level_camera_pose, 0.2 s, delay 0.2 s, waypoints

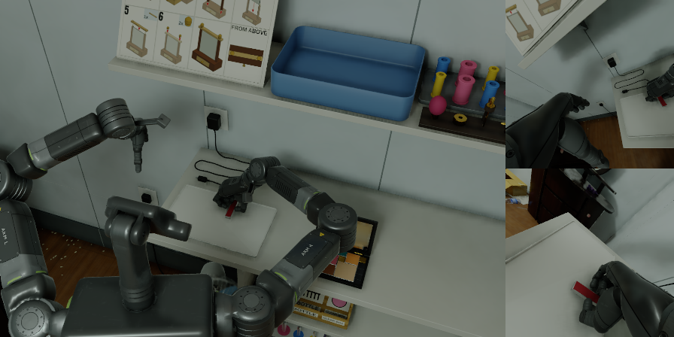R -76 1250 1135, 0 100 0, -95 0 33, 11, tips 17 28 106, 18 65 108, 6 44 74, -10 40 66, -21 39 59. L -297 932 1047, 0 100 0, 4 0 -100, 96, tips 15 12 123, 21 -106 124, 4 -106 125, -13 -107 122, -28 -104 102. Camera 1255, 0 69 73, 100 1 0
R481813534500600500405500533011t500500500i500500500m500500500r500500500l500500500 L426733512500600500504500400096t500500500i500500500m500500500r500500500l500500500

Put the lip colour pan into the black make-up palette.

R481813534500600500405500532003t500505500i501492500r500501499l500499500
